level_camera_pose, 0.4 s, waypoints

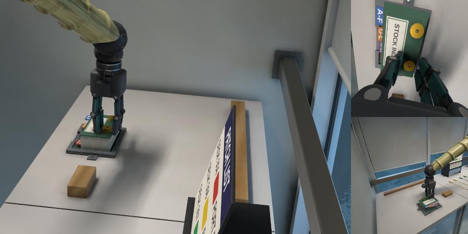R -137 626 1387, 0 100 -1, 98 0 -21, 36. Base. Camera 698, 2 39 92, 100 -6 0
R466656597500600499598500479036 B500500500

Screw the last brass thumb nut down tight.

R466652597500600500597500477041
